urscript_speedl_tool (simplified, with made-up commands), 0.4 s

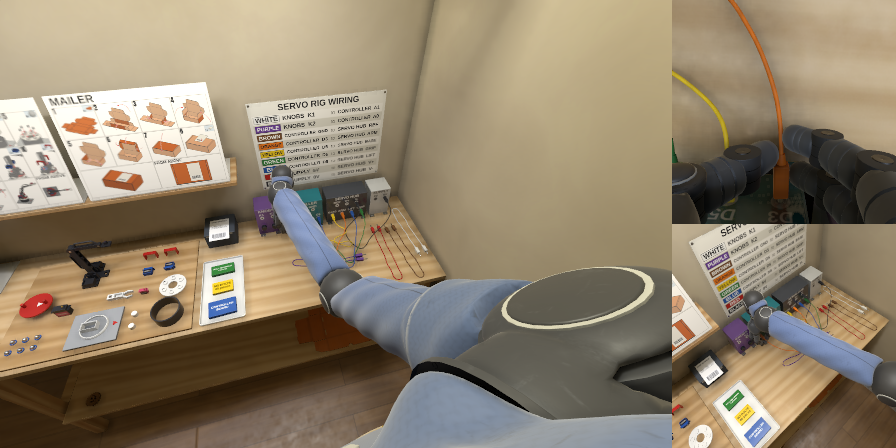R -192 893 865, -1 100 0, -97 -1 -25, 5, tips 0 -16 177, 15 8 179, -15 15 179. Base. Head -34 45. Camera 944, 0 71 70, 100 0 0

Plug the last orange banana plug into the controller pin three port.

speedl(in_tool([-0.016, 0.001, -0.006, 0.00, 0.00, 0.00]), a=5)
rq_move(255)
set_thumb([0.000, 0.068, -0.038])
set_index([0.000, -0.041, -0.025])
set_middle([0.000, -0.053, -0.025])
set_base([0.000, 0.000, 0.000])
set_head([0.00, 0.00])
